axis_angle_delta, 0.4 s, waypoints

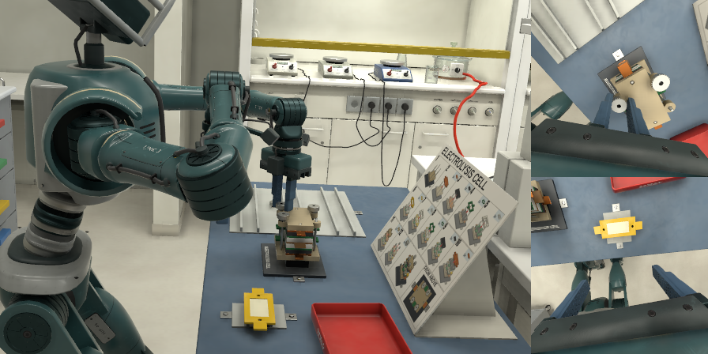R 255 -201 217, -1 0 -100, 0 -100 0, 110. L 429 67 126, 0 1 -100, 62 -78 -1, 25. Base. Camera 128 -1344 619, 17 94 -29, 98 -16 5

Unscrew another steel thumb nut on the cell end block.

right position: 0.0 -0.1 0.0; rotation: 0.85 0.53 0.03 0.1
left position: 0.1 -0.4 0.0; rotation: 0.00 0.00 1.00 53.7; gripper: 0.0
base: 0.0 0.0 0.0
